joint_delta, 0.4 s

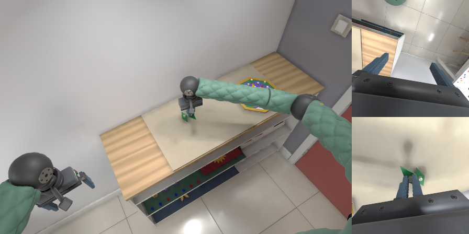R joints 53 36 -58 95 61 -99 66, 812 -187 76, 0 0 -100, 31 95 0, 11. L joints 82 72 -75 123 92 -97 50, 626 396 324, 0 0 -100, 0 100 0, 110. Torso joints 800. Base. Camera 264 186 990, 51 -26 -82, -55 -83 -8

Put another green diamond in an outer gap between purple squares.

R471614509571539530321489 L500501500498500501498500
